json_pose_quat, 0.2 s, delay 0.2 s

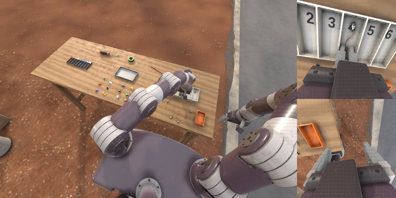R 405 -343 117, 0 0 -100, 0 -100 0, 94. L 585 -34 18, 13 1 -99, 3 -100 -1, 12. Camera 6 22 836, 47 18 -86, 36 -93 0
{"right": {"position": [0.405, -0.343, 0.117], "rotation": [0.001, -1.000, 0.000, 0.001], "gripper": 0.094}, "left": {"position": [0.585, -0.034, 0.018], "rotation": [0.004, -0.998, -0.015, -0.066], "gripper": 0.012}}

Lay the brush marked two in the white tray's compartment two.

{"right": {"rotation": [0.000, -1.000, 0.000, 0.000]}, "left": {"position": [0.573, -0.039, 0.068], "rotation": [0.000, -0.999, 0.023, -0.049], "gripper": 0.013}}
